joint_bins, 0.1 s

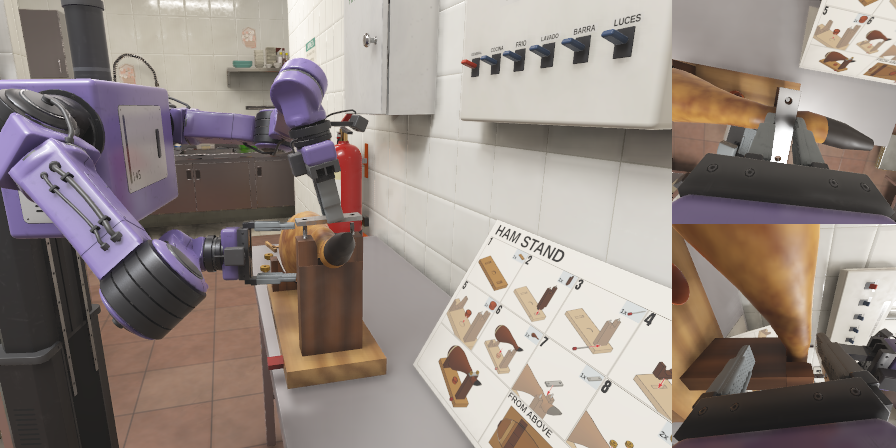R joints 52 33 69 130 -99 134 -51, 396 -57 207, 100 2 -1, 0 16 99, 87. L joints 84 -5 106 79 18 133 41, 477 -118 296, 23 5 -97, 19 -98 0, 27. Torso joints 823. Base. Camera 460 -861 469, 3 97 -25, 100 -3 -1

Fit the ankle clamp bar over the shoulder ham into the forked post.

128 128 128 128 128 128 128 237 127 128 128 128 128 127 128 55 128 128 128 128
